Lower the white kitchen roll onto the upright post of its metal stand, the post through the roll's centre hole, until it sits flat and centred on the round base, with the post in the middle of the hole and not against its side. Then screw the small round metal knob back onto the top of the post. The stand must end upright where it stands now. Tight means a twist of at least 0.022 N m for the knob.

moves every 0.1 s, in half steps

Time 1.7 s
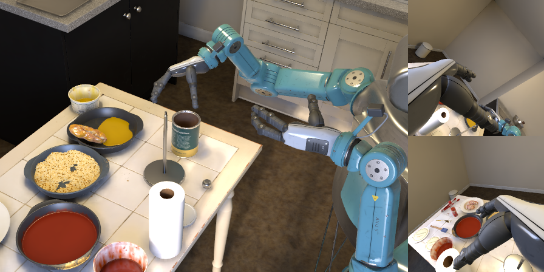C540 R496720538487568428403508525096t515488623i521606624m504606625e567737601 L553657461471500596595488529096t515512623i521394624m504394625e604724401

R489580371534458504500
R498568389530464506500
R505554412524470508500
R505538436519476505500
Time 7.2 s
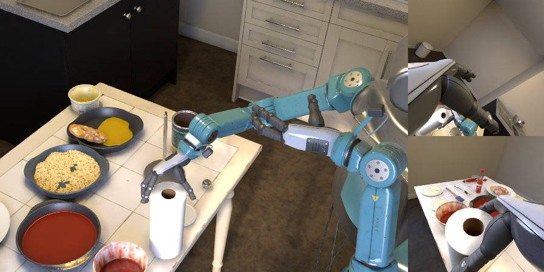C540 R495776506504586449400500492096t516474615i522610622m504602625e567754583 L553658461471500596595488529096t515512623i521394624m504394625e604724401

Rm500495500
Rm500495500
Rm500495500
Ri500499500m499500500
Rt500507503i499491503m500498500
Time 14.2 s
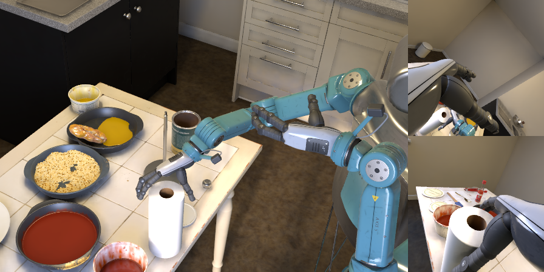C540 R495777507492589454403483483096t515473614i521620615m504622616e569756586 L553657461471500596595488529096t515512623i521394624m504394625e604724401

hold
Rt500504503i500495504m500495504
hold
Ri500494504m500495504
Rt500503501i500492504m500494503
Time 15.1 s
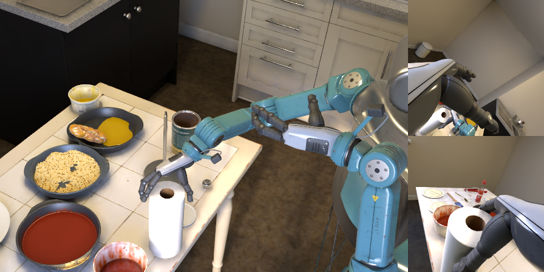C540 R495776507492588454403483483096t515479618i521610622m504611622e569756586 L553657461471500596595488529096t515512623i521394624m504394625e604724401

Rm500496502
Rm500496502
Rm500496501
Rm500496501
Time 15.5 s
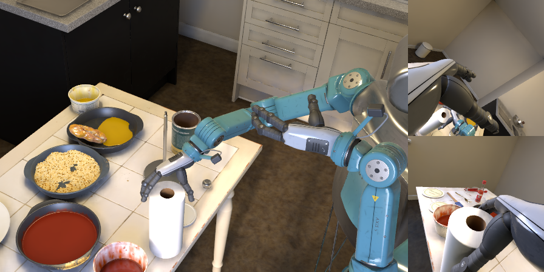C540 R495776506493589454403483483096t516476616i521611621m504605625e569756586 L553657461471500596595488529096t515512623i521394624m504394625e604724401

Rm500495500
Rm500495500
Rm500495500
Rm500495500
Rm500499500
Rt500506503i500495501m500498500
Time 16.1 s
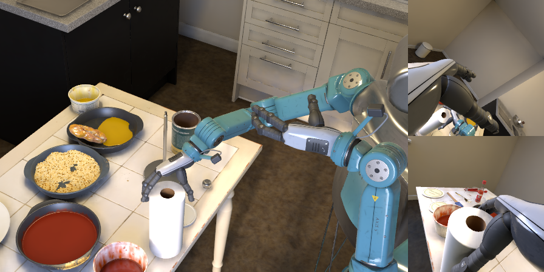C540 R495776506493589454403483483096t516476616i521611621m504599625e569756586 L553657461471500596595488529096t515512623i521394624m504394625e604724401

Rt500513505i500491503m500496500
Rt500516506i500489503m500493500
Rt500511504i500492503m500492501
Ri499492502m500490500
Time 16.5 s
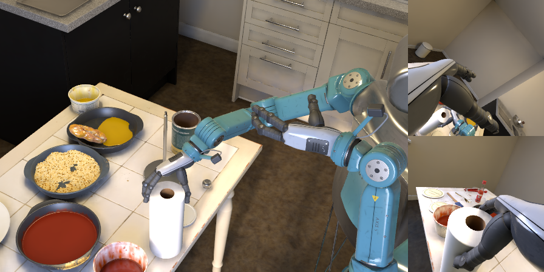C540 R495776506492588454403483483096t516488621i521605623m504598625e569756586 L553657461471500596595488529096t515512623i521394624m504394625e604724401

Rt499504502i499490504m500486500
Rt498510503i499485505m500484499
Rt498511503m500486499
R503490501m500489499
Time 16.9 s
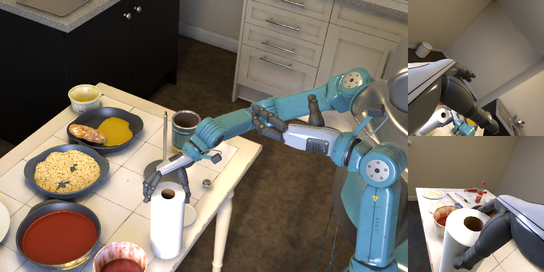C540 R495776506492588454403482483095t516488622i521603625m504593626e569756586 L554657461471500596595488529096t515512623i521394624m504394625e604724401

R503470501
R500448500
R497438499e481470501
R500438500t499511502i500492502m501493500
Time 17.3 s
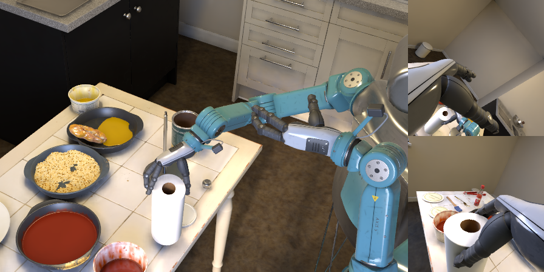C540 R495766506492589454403483483088t515490623i521596627m504591625e567752586 L553657461471500596595488529096t515512623i521394624m504394625e604724401

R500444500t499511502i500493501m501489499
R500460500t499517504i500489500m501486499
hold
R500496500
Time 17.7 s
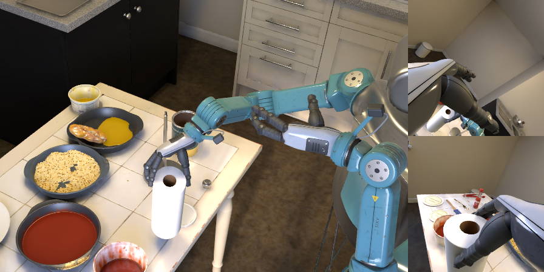C540 R495759506493589454403483483085t515490623i521591627m504589626e565749586 L553657461471500596595488529096t515512623i521394624m504394625e604724401

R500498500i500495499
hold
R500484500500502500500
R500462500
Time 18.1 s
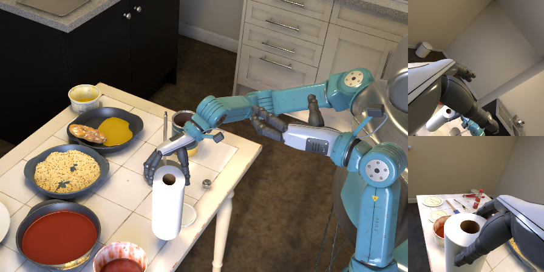C540 R495757506492588454403483484083t515491624i521591626m504589626e564748586 L553658461471500596595488529096t515512623i521394624m504394625e604724401

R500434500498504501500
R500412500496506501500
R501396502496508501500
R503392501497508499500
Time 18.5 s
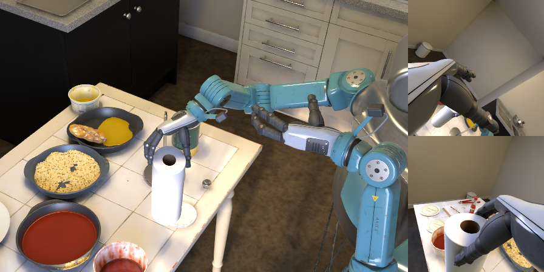C540 R495737507489587452402482488083t515492624i521591626m504589626e560741583 L553657461471500596595488529096t515512623i521394624m504394625e604724401

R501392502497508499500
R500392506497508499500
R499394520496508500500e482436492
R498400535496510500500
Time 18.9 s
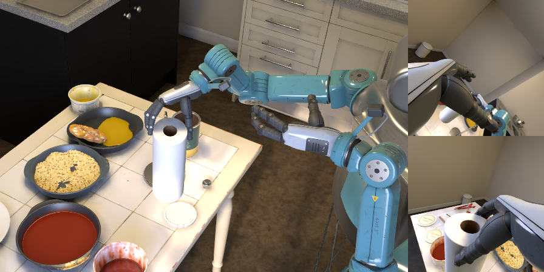C540 R495715509487586451402483495083t515492624i521591626m505589626e555729579 L553657461471500596595488529096t515512623i521394624m504394625e604724401

R497410555496512501500
R495422571496512501500
R494440586496510500500
R494460596496510500500
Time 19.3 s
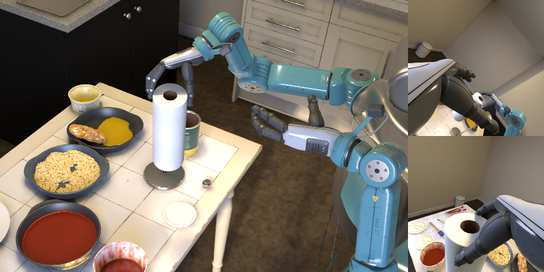C540 R494700525483585449402483504083t515492624i521591626m504589626e555720584 L553658461471500596595488529096t515512623i521394624m504394625e604724401

R493478605496510500500
R492490608498508501500
R492498608498508501500
R492500606497508499500
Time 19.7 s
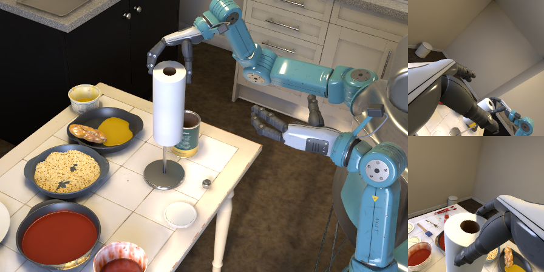C540 R492698548479583449402482510083t515492624i521591626m504589626e560720597 L553658461471500596595488529096t515512623i521394624m504394625e604724401

R492500608496508500500
R492502608497508499500
R493502605497508499500e535496551
R494500601498508501500
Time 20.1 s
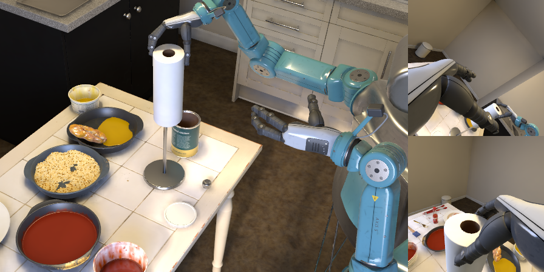C540 R490698568477582448403483516083t515492624i521591626m504589626e567720608 L553657461471500596595488529096t515512623i521394624m504394625e604724401

R494500590498508501500
R495502571497506499500
R498502544t501515503i500494501m500488499
R498500518500502500500
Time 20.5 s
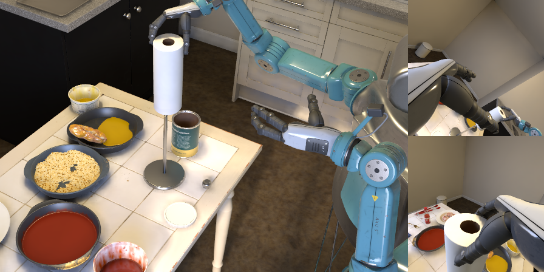C540 R489699584475581447403484520083t515492624i521591626m504589626e571719613 L553657461471500596595488529096t515512623i521394624m504394625e604724401

hold
hold
hold
R503516501499500503500
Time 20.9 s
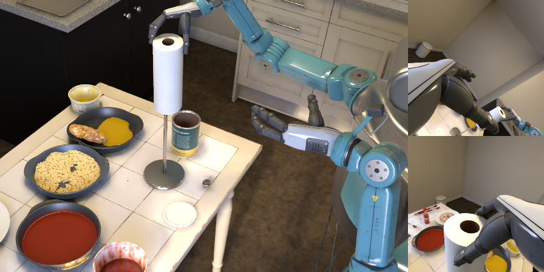C540 R489699584475581447403484520083t516492624i521591626m504588626e571719613 L553658461471500596595488529096t515512623i521394624m504394625e604724401

R504534500498500505500
R503546501498500505500
R502550499
R500558500
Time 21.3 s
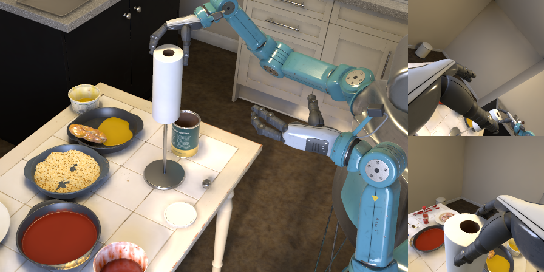C540 R490709584473580447404481520083t516492624i521591627m504588626e576726617 L553658461471500596595488529096t515512623i521394624m504394625e604724401

R500568500
R500584500
R500598500
R502604499
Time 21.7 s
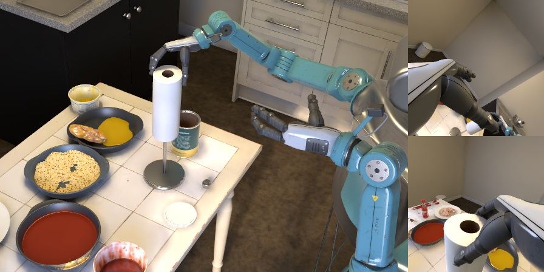C540 R489728584473580446404481520083t516492624i521591627m504588626e584734621 L553657461471500596595488529096t515512623i521394624m504394625e604724401

R500604500
R500604500
R500604500
R500602500
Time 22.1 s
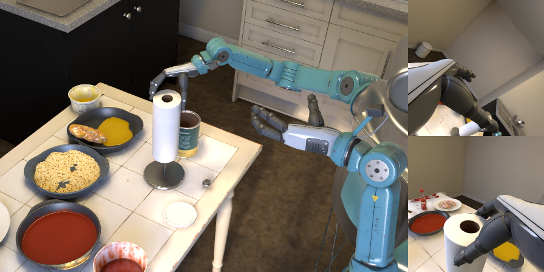C540 R489751584473580446404481520083t516492624i521591627m504588626e591744622 L553657461471500596595488529096t515512623i521394624m504394625e604724401

R500596500
R502576499
R503554501
R501528502t499515503
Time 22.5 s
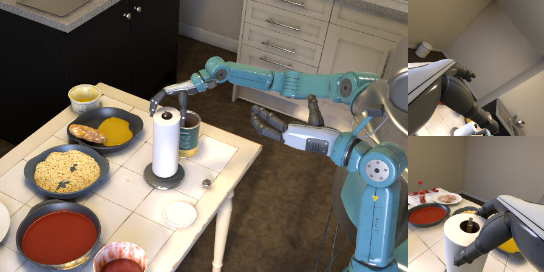C540 R490765584473580446404481520083t516492624i521591627m504588626e595751620 L553657461471500596595488529096t515512623i521394624m504394625e604724401

hold
hold
hold
R497510499499500498500
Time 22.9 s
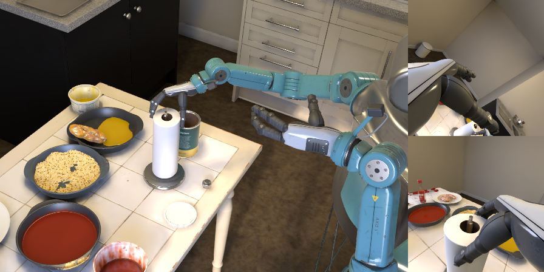C540 R489766584473580446404481520083t515492624i521591627m504588626e595752620 L553657461471500596595488529096t515512623i521394624m504394625e604724401

R496520500
R497522499499500498500
R498518501
R500510500
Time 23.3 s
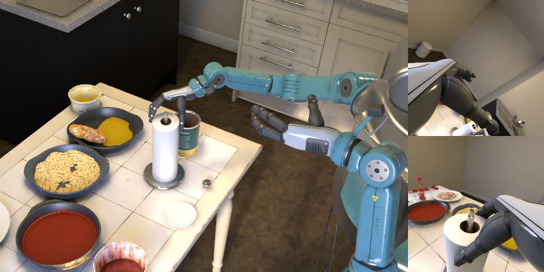C540 R489770584474580446404482521083t516492624i521591627m504588626e595753618 L553657461471500596595488529096t515512623i521394624m504394625e604724401

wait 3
Rt499507502i500497500m500494500
Rt500499500i500499500m500499500
Ri500501500m500501500
Rt500501500i500501500m500501500
R500502500t500501500i500502500m500502500
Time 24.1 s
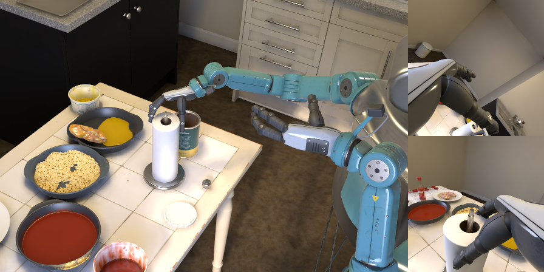C540 R489770584474580446404482520088t516488623i521593626m504590626e595753618 L554657461471500596595488529096t515512623i521394624m504394625e604724401

Rt500499500i500502501m500502500
Rt500492496i500510498m500513499
Rt499485492i500518494m500525495
Rt500483489i500520491m500523494
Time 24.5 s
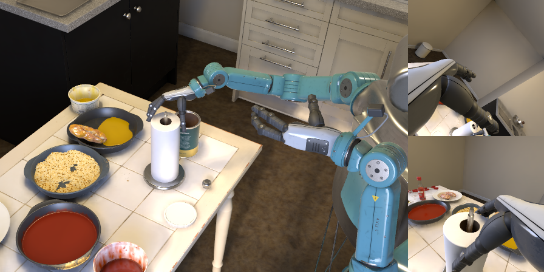C540 R489771584474580446404482520096t516481620i521603625m504603625e595753618 L554657461471500596595488529096t515512623i521394624m504394625e604724401

Rt500487490i500513494m500513495
Rt500494494i500504497
Rt497503502m500499499
Rt500507506
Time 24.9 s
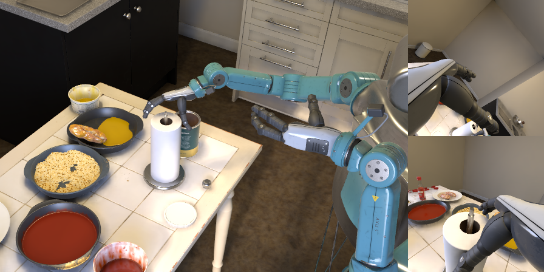C540 R489771584474580446404482521096t515469611i521615619m504616620e595753618 L553657461471500596595488529096t515512623i521394624m504394625e604724401

Rt500508506
Rt502505502
Rt503503501
hold
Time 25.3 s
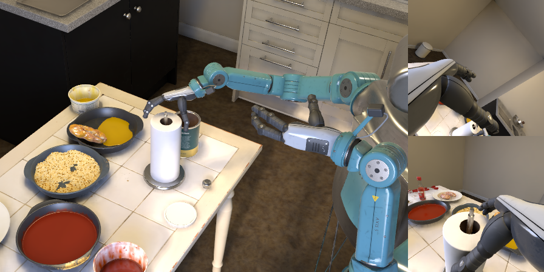C540 R489771584474580446404482521096t517478618i521614619m504615620e595753618 L553657461471500596595488529096t515512623i521394624m504394625e604724401

hold
R500492500t499500500
R500478500
R500462500t498500500
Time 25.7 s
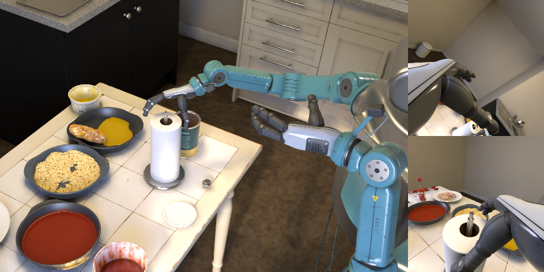C540 R489769584474580446404482521096t517479618i521614619m504615620e594752619 L553657461471500596595488529096t515512623i521394624m504394625e604724401

R500446500
R500436500
R500432500
R500438500
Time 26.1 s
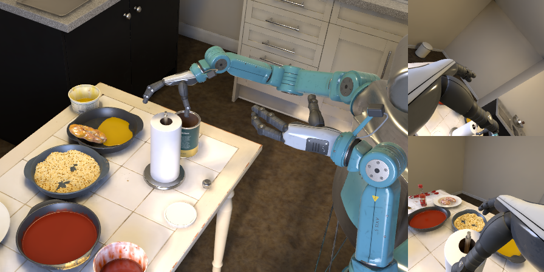C540 R489754584474580446404482521096t515479618i521614619m504615620e592747621 L553657461471500596595488529096t515512623i521394624m504394625e604724401

R500450500
R500468500
R500486500
hold
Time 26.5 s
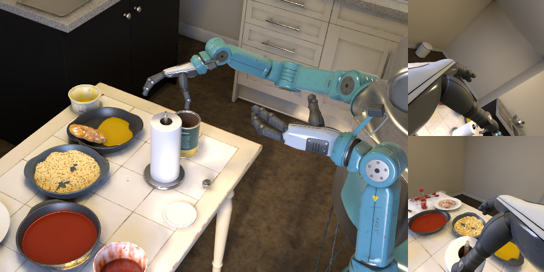C540 R489748584474580446404482521096t515479618i521614619m504615620e590744621 L553657461471500596595488529096t515512623i521394624m504394625e604724401

hold
R522500491504496499500t500502501i500499501m500498501
R549500481508490499500t500508505i500493505m500493505
R573502472515486499500t500511506i500490506m500489505
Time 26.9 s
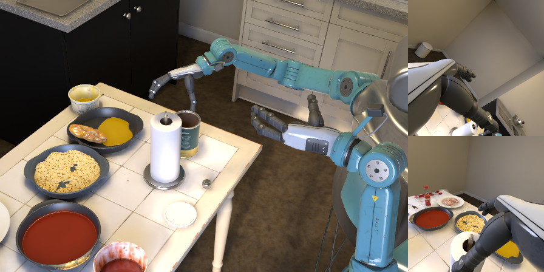C540 R496748581476582448403482515096t515482621i521612621m504611623e593744623 L553657461471500596595488529096t515512623i521394624m504394625e604724401

R586506467518484497500i500487506m500489504
R591518463522480496500t500511503i500485503m500488502
R591532463524478495500t500511501i500489501m500489500
R581552467526476494500i500489500m500488500
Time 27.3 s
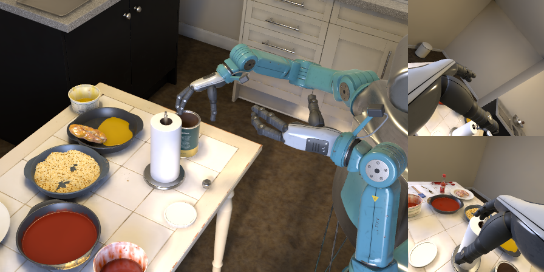C540 R513752575484589458402482501088t515494625i521596626m504598625e603745628 L553657461471500596595488529096t515512623i521394624m504394625e604724401

R566568472526474494500t500503500i500490500m500488500
R547586478526476494500t500505500i500489500m500488500
R532596483524478495500t500510500i500491500m500495500
R517602489522478496500t500512500i500497500m500495500
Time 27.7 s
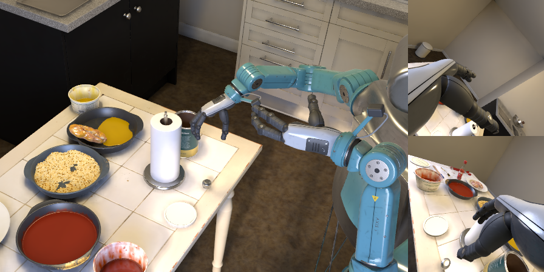C540 R525773570493597476403488479065t515504624i521583626m504585625e609748628 L553657461471500596595488529096t515512623i521394624m504394625e604724401

R507606495522480496500t500507500i500501500m500499500
R501606497520482497500i500496500m500496500
R499604496518482497500t500501500i500498500m500498500
R499602496518484497500t500502500i500499500m500499500
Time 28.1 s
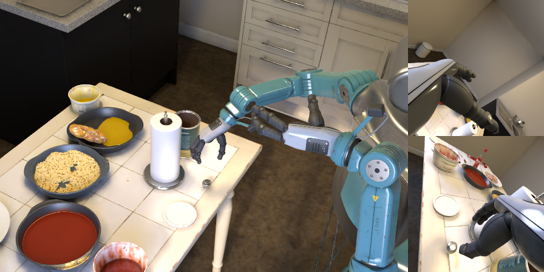C540 R525796570498599490407495464057t515509624i521581626m504582625e609751626 L553657461471500596595488529096t515512623i521394624m504394625e604724401

R499596498518484497500t500511499i500496499m500497499
R501578497515488499500t500501500i500500499m500499500
R501556497511492500500t500507500i500495500m500497500
R502530499506494500500t500497500i500502500m500501500
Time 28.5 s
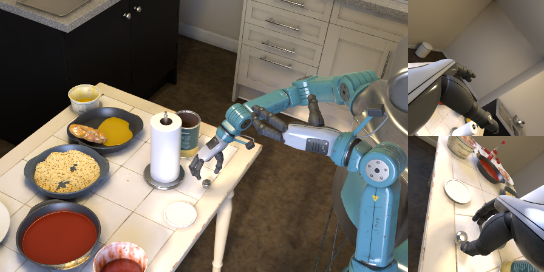C540 R526811570500600500410500456050t515515624i521579625m504580625e607757622 L553657461471500596595488529096t515512623i521394624m504394625e604724401

Rm500501500
R500500500i500503500
hold
R500502500t500503500i500497500m500498500
R500514500i500498500m500499500
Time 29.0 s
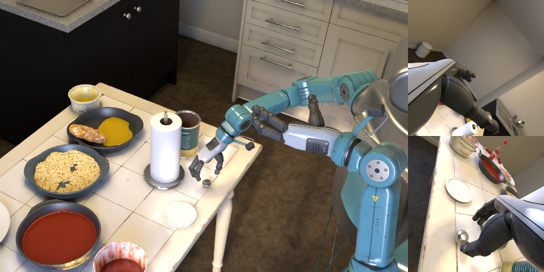C540 R526811570500600500410500456053t515512624i521581625m504581625e607757621 L553657461471500596595488529096t515512623i521394624m504394625e604724401

R501526502t500510500i500494500m500497500
R503532501t500501500i500499500m500500501
R503534503t500507500i500495500m500497500
R501534502t500497500i500501500m500499500
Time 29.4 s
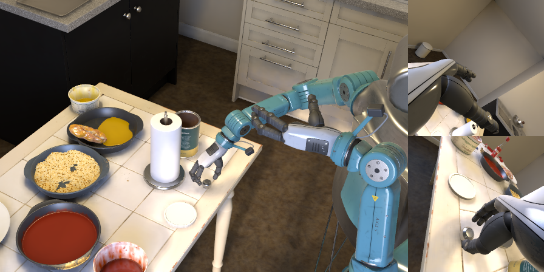C540 R526818571500600500410500456045t515518624i521577625m504579626e608759620 L553658461471500596595488529096t515512623i521394624m504394625e604724401

R500530500t500498500
R500518500
R500506500
hold
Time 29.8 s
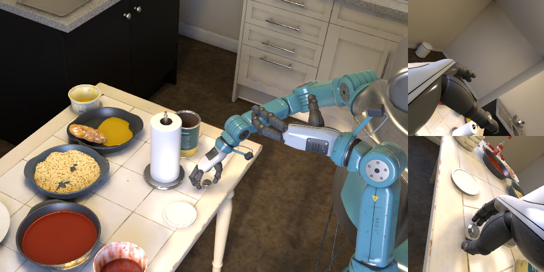C540 R526822571500600500410500456047t515516624i521577625m504578625e608761619 L553657461471500596595488529096t515512623i521394624m504394625e604724401

hold
Rt500505500i500495500m500495500
hold
Rm500495500
Rt500504500i500495500m500495500
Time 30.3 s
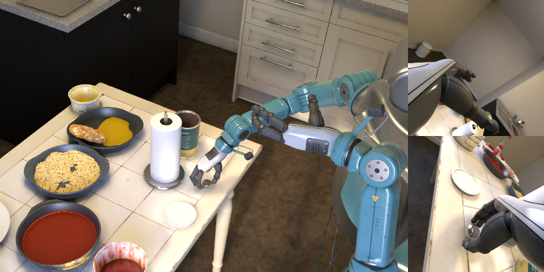C540 R526822571500600500410500456038t515520624i521573625m504573625e608761619 L553657461471500596595488529096t515512623i521394624m504394625e604724401

Rt500503500i500495500m500495500
Rt500504500m500495500
Rt500504500i500495500m500495500
Rt500504500i500495500m500495500
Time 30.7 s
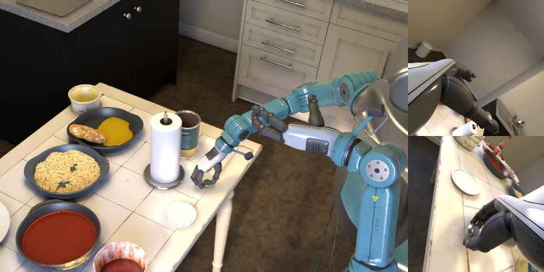C540 R526822571500600500410500456028t515524624i521568625m504567625e608761619 L553657461471500596595488529096t515512623i521394624m504394625e604724401

Rt500499500i501500500m500495500
Rt500501500i500499500m499500500
Rt500505499i500497499m500500499
Rt500508498i500495499m500500499
Rt500506499i500497499
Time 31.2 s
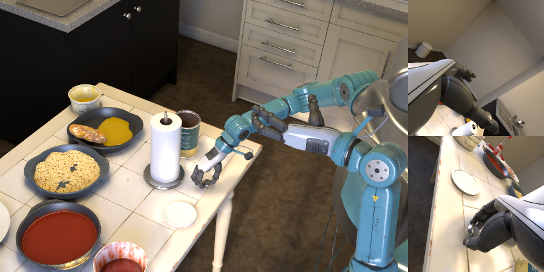C540 R526822571500600500410500456027t515525624i521567625m504566625e608761619 L553657461471500596595488529096t515512623i521394624m504394625e604724401

Ri500496499m500498499
hold
hold
R500496500m500499500
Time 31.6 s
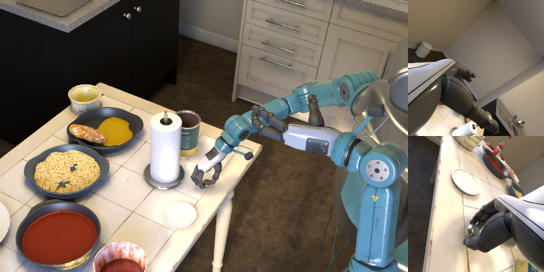C540 R526822571500600500410500456026t515525624i522566625m504566625e608761619 L553657461471500596595488529096t515512623i521394624m504394625e604724401

R500488500
R500470500500496500500
R500450500500488500500
R500426500500482500500
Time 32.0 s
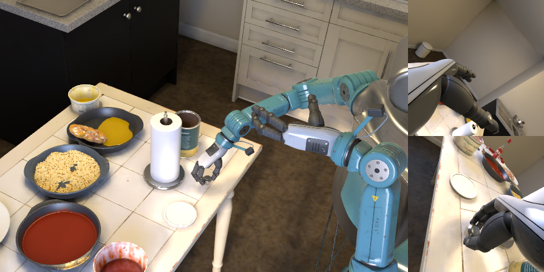C540 R526816571500600500412500452027t515525624i522566625m504566625e607758621 L553657461471500596595488529096t515512623i521394624m504394625e604724401

R500408500500478500500
R500400500500476500500
R500398500499476498500t501506499m500498500
R500398500499476498500t501507499e482442520
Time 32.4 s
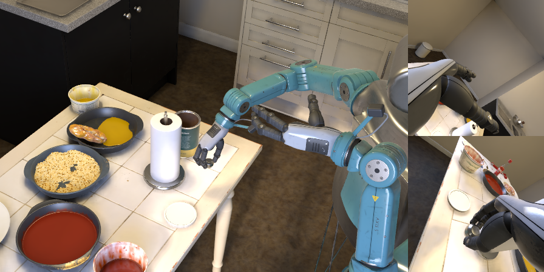C540 R526798571500600500420500440027t515525624i522566625m504566625e603744628 L553657461471500596595488529096t515512623i521394624m504394625e604724401

R498396501500474500500i499495499
R496396501500474500500m500498499
R489398504499474498500
R477402507499472498500
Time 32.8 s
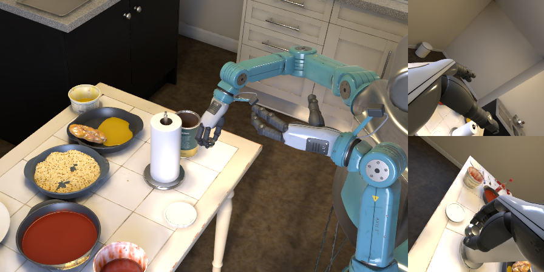C540 R525773571500600501435500424026t515525624i521567625m504565625e598733630 L554657461471500596595488529096t515512623i521394624m504394625e604724401

R466406511500470500500
R452416514500468500500
R439428519500466500500
R424442521500466500500
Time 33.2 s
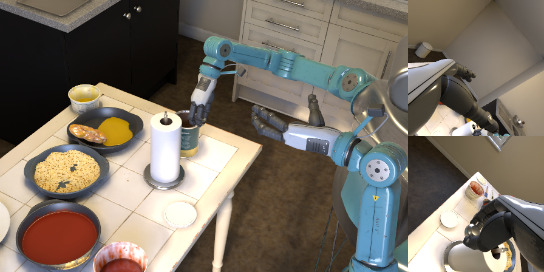C540 R515755574500600500454500411026t515525624i521566625m504565625e584734621 L554657461471500596595488529096t515512623i521394624m504394625e604724401

R415454524500468500500
R419470523500474500500
R427484522501480502500
R435492521503484501500
